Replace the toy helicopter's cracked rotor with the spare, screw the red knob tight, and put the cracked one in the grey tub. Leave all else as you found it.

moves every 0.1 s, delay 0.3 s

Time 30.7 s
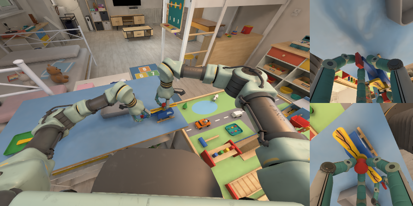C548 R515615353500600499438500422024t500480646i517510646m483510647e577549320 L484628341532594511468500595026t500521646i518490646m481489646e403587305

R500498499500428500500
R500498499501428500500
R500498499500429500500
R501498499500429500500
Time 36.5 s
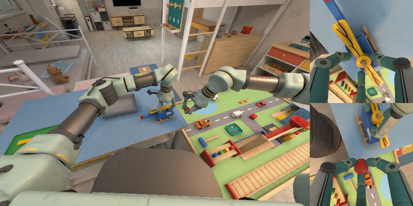C548 R545614340468594513547503588024t500480646i517510646m483510646e620546292 L513625352500600500466500594046t500531646i528484646m473485647e448570325

Lt500501500i496502500m504502500
Li496502500m504502500
Li496502500m504503500
Li496502500m504503500
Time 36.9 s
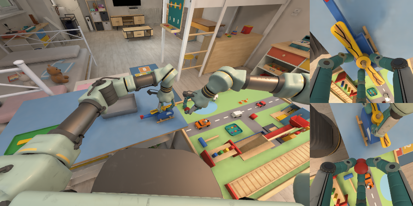C548 R545614340468594513547503588024t500480646i517510646m483510646e620546292 L513625352500600500466500594037t500528647i523487646m478487647e448570325

Ri493495497m509495496 Li496503500m504503500
Li496503500m505502500
Li496503500m505502500
Lt500499500i499501499m502501499
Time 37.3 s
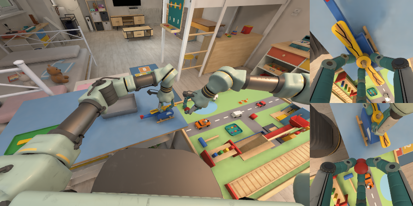C548 R545614340468594513547503588024t500480646i517510646m483510646e620546292 L513625352500600500466500594031t500530647i518489647m482490647e448570325

Lt500495499i495503497m505503497
L499496499t500491497i491505495m508506495
L499488499t500490497i489506495m510507495
L497478498i490506495
